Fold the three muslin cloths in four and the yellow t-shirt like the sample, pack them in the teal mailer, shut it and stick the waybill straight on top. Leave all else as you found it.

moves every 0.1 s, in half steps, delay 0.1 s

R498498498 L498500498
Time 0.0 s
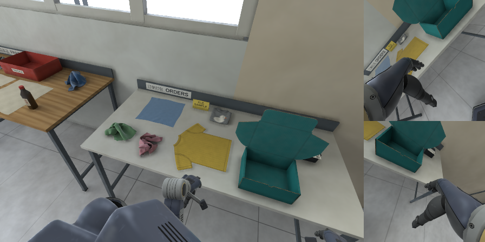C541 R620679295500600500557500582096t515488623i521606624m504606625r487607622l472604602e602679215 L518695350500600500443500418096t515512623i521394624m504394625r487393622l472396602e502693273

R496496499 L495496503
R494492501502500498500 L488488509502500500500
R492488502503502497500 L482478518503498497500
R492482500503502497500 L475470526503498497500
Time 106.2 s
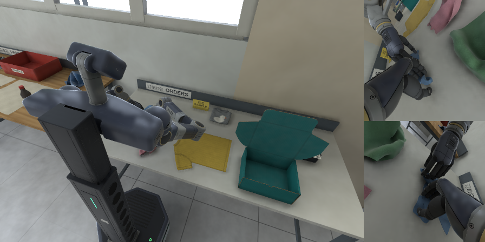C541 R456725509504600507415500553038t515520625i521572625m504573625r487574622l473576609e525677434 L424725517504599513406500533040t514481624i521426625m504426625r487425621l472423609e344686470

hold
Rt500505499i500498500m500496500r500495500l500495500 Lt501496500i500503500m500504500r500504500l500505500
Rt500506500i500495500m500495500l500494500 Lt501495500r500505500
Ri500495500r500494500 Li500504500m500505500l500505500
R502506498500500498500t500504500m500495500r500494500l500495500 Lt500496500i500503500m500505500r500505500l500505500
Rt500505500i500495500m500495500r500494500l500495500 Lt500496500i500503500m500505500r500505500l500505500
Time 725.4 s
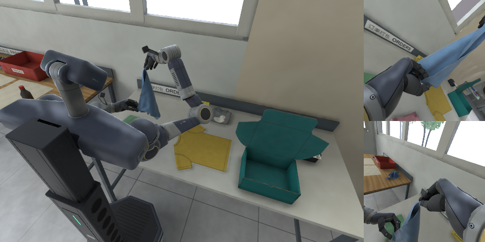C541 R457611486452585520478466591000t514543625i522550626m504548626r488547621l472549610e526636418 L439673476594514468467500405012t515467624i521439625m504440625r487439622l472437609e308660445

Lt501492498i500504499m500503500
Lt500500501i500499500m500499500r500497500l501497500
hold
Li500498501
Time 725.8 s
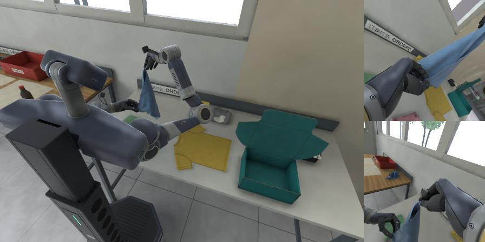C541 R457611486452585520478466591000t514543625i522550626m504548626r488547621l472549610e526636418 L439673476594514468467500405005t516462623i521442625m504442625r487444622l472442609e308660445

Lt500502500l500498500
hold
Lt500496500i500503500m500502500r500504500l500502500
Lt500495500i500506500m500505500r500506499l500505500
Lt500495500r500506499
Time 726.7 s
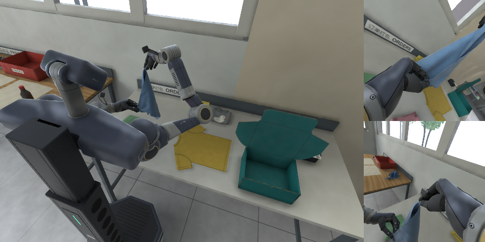C541 R457611486452585520478466591000t514543625i522550626m504548626r488547621l472549610e526636418 L439673476594514468467500405000t515460625i521447626m504446625r488448622l472444609e308660445

Lt500493499m500505500l500505500
Lt500494499i499504499m500501500l500504500
Lt501490497i499506498m500502499
Lt501486495i499508497m501503498
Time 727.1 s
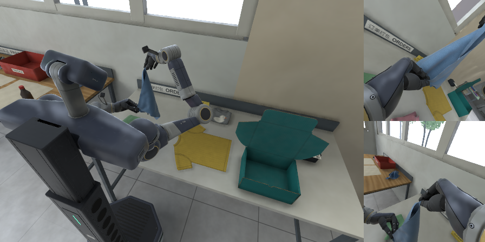C541 R457611486452585520478466591000t514543625i522550626m504548626r488547621l472549610e526636418 L439673476594514468467500405000t515460626i522449626m504450626r488452622l472450609e308660445

hold
hold
Lt501488496
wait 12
Le500502500
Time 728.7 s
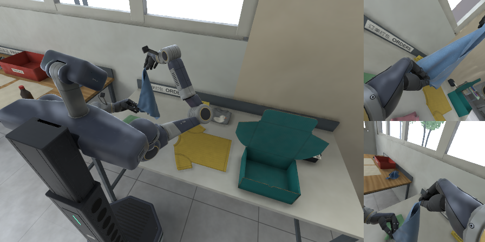C541 R457611486452585520478466591000t514543625i522550626m504548626r488547621l472549610e526636418 L439673476594514468467500405000t515459625i522449626m504450626r488453622l472451609e308660445

Le502506500
Le502506500
Le502504500
Le502504500
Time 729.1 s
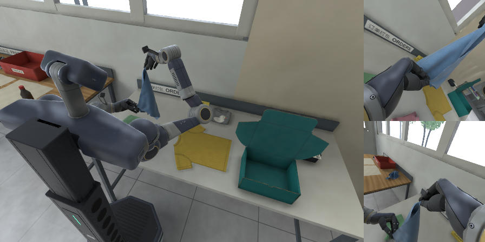C541 R457611486452585520478466591000t514543625i522550626m504548626r488547621l472549610e526636418 L439673476594514468467500405000t515459625i522449626m504450626r488453622l472451609e309661445

Le502504500
Le502504500
hold
Le500504500
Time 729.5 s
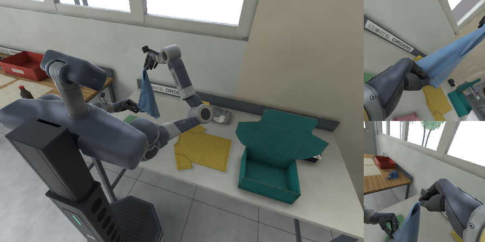C541 R457611486452585520478466591000t514543625i522550626m504548626r488547621l472549610e526636418 L439673476594514468467500405000t515459625i522449626m504450626r488453622l472451609e309662444

hold
Le502504500
hold
hold
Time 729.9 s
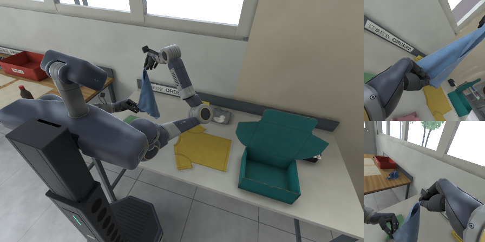C541 R457611486452585520478466591000t514543625i522550626m504548626r488547621l472549610e526636418 L439673476594514468467500405000t515459625i522449626m504450626r488453622l472451609e309663444

hold
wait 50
L498498498500498502500
L492496502501494504500
L489492505501490506500
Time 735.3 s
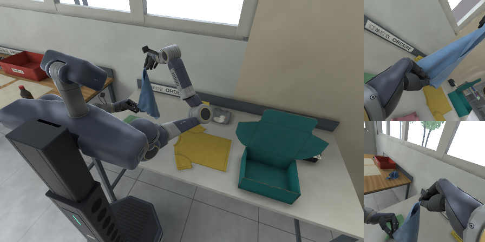C541 R457611486452585520478466591000t514543625i522550626m504548626r488547621l472549610e526636418 L438673476594515469468500405000t515459625i522449626m504450626r488453622l472451609e308662443

L485490505501486506500
L483490506501484506500
L485490505502484508500
L485490507502484508500
